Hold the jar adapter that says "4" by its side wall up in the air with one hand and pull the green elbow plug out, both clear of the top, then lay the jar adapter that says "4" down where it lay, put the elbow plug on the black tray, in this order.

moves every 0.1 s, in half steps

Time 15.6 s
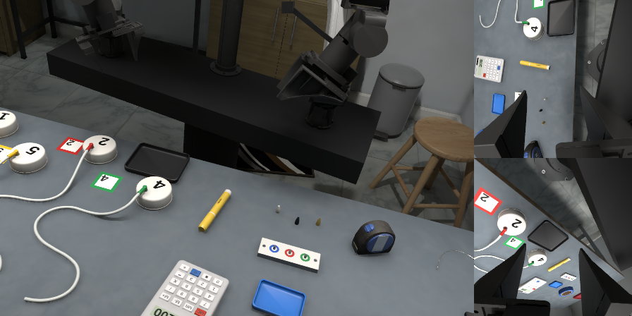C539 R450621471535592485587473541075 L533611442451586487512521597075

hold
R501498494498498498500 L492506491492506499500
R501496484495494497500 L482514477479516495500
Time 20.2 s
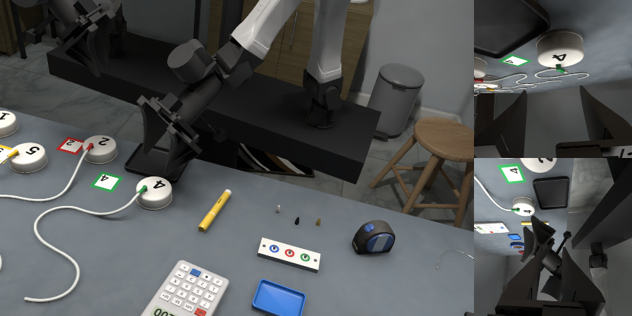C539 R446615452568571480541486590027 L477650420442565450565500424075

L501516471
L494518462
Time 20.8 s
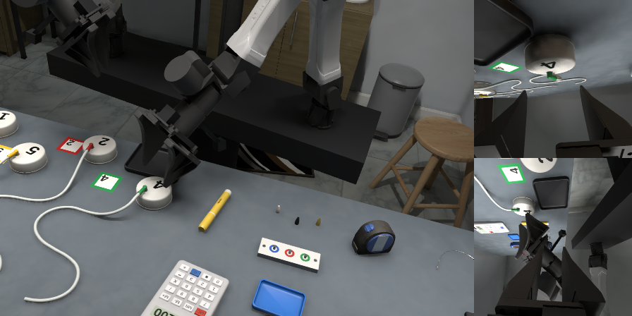C539 R446615452568571480541486590027 L477654415444567452565500424075

R501496494 L498562490500504500500
L496560490
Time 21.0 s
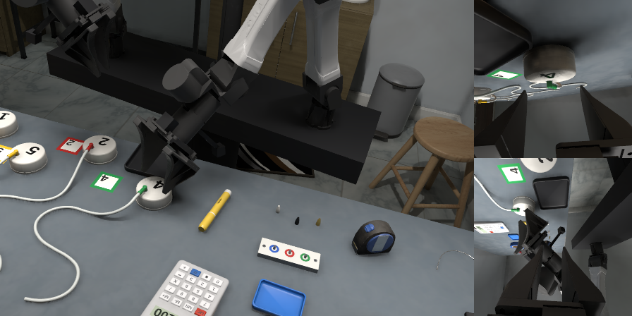C539 R446615452568571480541486590027 L477657415444568452565500424075

L496556490
L492548489
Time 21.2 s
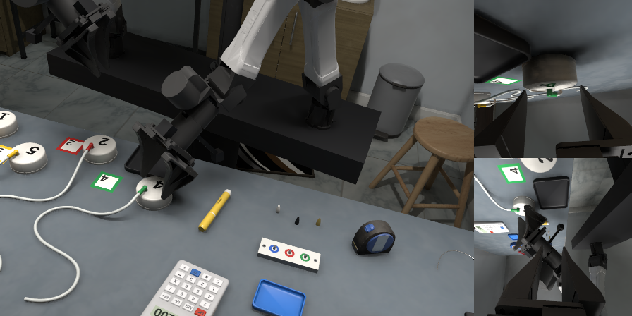C539 R446615452568571480541486590027 L476661414443567452564500424075

L488536486498502502500
L488528486
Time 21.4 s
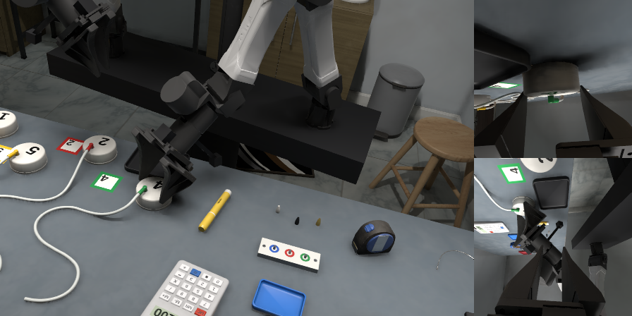C539 R446615452568571480541486590027 L476664414443567452564500423075

L485516484
L483506482
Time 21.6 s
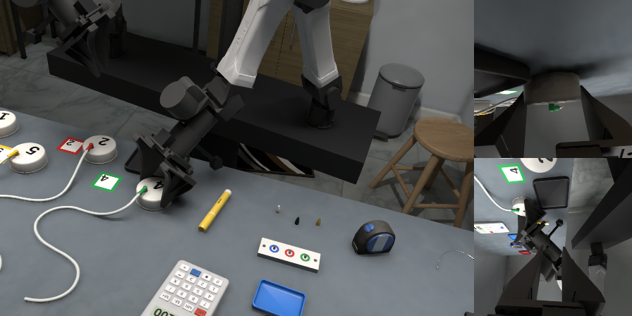C539 R446615452568571480541486590027 L476666414444568453564500423075

hold
hold
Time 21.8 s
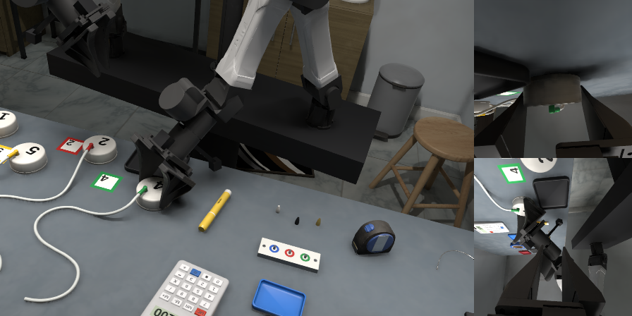C539 R446615452568571480541486590027 L476666414444568453564500423075

hold
L490500489498500502485
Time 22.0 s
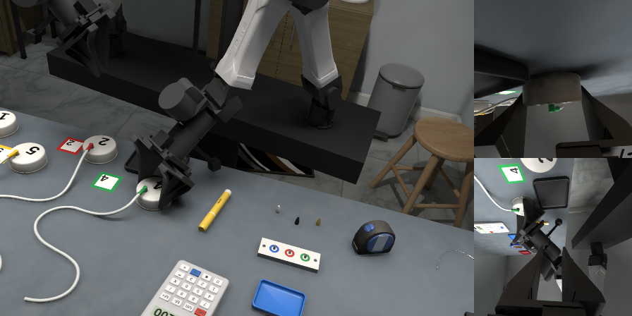C539 R446615452568571480541486590027 L475666413444568452564500423075

L490500489
hold
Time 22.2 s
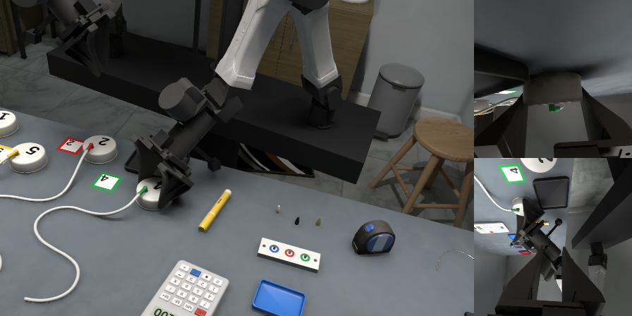C539 R446615452568571480541486590027 L475666413444567452564500423072

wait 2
R505496491497498496500 L491488495498506500500
R512494488495494497500 L492470501498516498500
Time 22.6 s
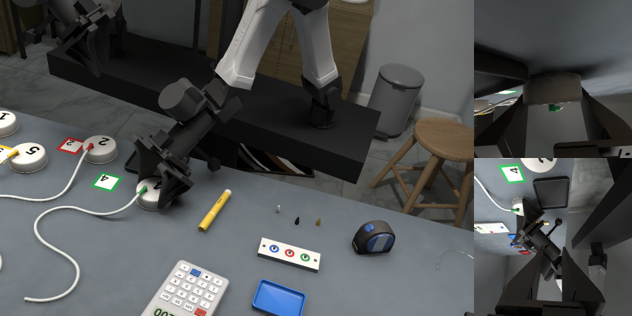C539 R446615452568571480541486590027 L475666413444567452564500423072

R517490479491490497500 L493458505497528496500
R521486464485488496500 L491448508497542492500
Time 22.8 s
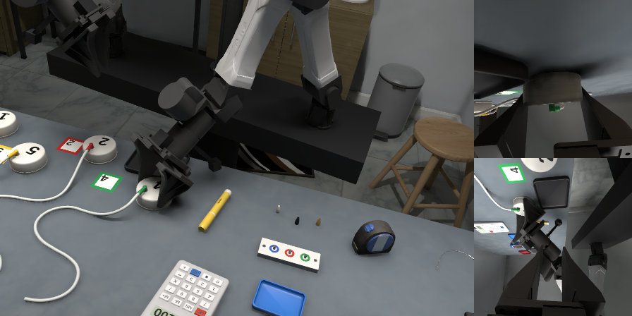C539 R447615452568571480541487590027 L475666414443569455561499421072

R523482452481486497500 L491438506497552492500
R527482441477484496500 L488432500495560495500
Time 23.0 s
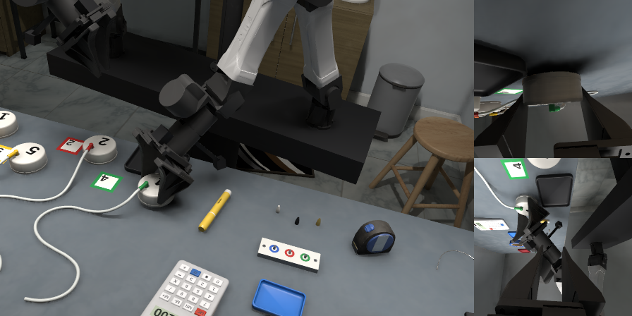C539 R448614450568570480539489592027 L476663415441570460553497416072

R530482432475482494500 L488432498493566497500
R533482428473482494500 L488434502491570497500
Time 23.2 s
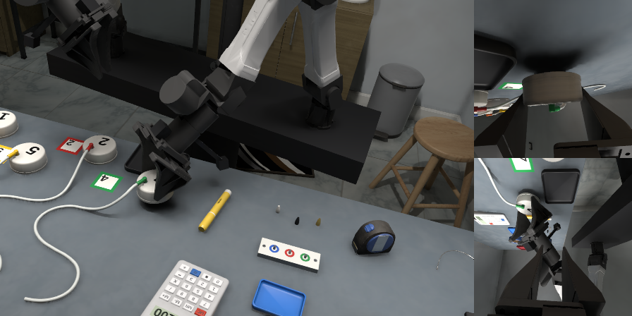C539 R449613447569569479536493593027 L475660414437570467543496410072

R537486425471480495500 L491436508492572499500
R540490425471480495500 L490438512490572502500
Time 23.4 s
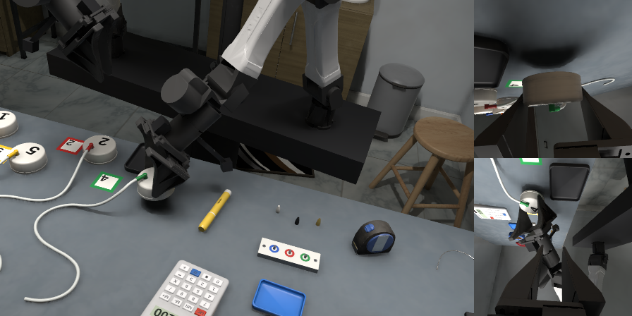C539 R451613443570568478533497594027 L475658414434571475531494405072

R545494426468480493500 L490436512489574506500
R547498428468480493500 L487434510487574510500
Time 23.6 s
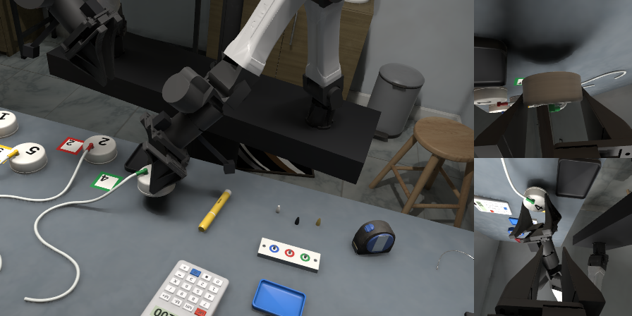C539 R453613439572566477529501596027 L475655415432571483517493402072

R550512435470480493500 L489432510486574514500
R552528445475480494500 L489430510484572517500
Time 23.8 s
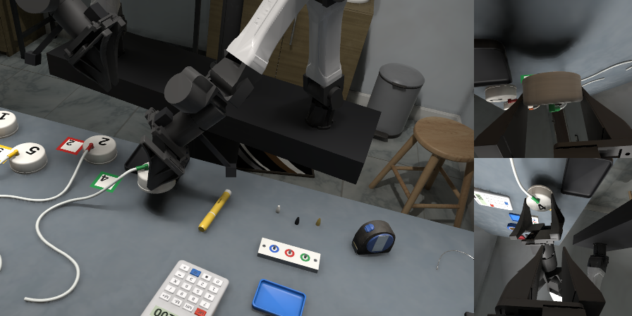C539 R456614436573564477526506596027 L476653415429570491504491400072

R553538453477480494500 L488428512483572521500
R552544461479480493500 L488426514482570525500
